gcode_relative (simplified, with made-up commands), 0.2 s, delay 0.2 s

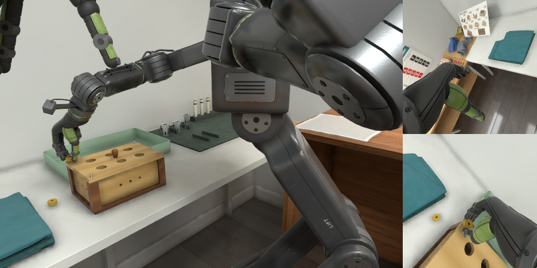R 520 99 883, 0 0 -100, 96 -29 0, 21, tips 15 29 124, 24 64 125, 6 65 125, -10 43 56, -22 42 51. L 203 481 1174, -1 0 -100, -94 -34 1, 96, tips 15 12 123, 21 -106 124, 4 -106 125, -13 -107 122, -28 -104 102. Base. Camera -26 768 1192, 22 -92 -31, -97 -22 -3

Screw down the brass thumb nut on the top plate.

T1 G91 G1 X-0.1 Y-0.9 Z-0.1 A0.4 B0.2 C21.0 S28.5
T1 M100 (thumb) -0.1 -1.3 0.0
T1 M100 (middle) 0.0 1.3 0.0
T1 M100 (ring) 0.3 -0.4 1.9
T2 G91 G1 X0.1 Y-0.4 Z0.2
